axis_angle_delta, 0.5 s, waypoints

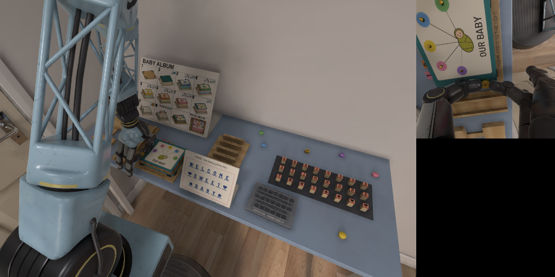R 483 204 844, -3 1 -100, -96 29 3, 12, tips 0 -19 157, 30 94 176, 0 16 159, -30 94 176. Base. Camera 51 -281 1540, 63 26 -73, 34 -94 -4

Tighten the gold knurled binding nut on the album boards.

position: 0.0 0.0 -0.1; rotation: -0.02 0.04 -1.00 11.5; gripper: 0.0; thumb: 0.0 1.4 -0.8; index: 0.0 0.0 0.0; middle: 0.0 -2.2 -1.3; ring: 0.0 0.0 0.1
base: 0.0 0.0 0.0
